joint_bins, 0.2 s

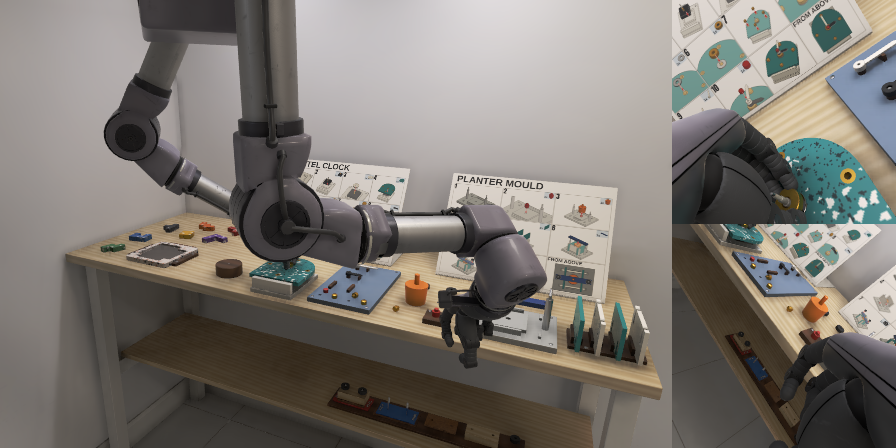R joints -5 -1 91 36 -77 -78, 358 -156 85, -1 2 -100, 30 95 2, 20, tips 15 22 108, 23 71 110, 5 43 74, -11 40 66, -27 38 59. L joints -33 9 89 -36 -42 83, 222 401 57, -1 0 -100, -61 -79 0, 15, tips 16 -32 124, 22 -62 125, 5 -62 125, -12 -43 56, -28 -40 51. Torso joints 790. Base. Camera -83 -730 511, 34 89 -28, 94 -35 2

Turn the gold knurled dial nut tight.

128 128 128 128 128 128 54 128 128 128 128 128 128 128 128 128 128 128 128 128 128 128 118 145 130 167 176 53 1 128 128 128 128 128 128 128 128 128 128 128 128 128 128 128 128 128 128 128
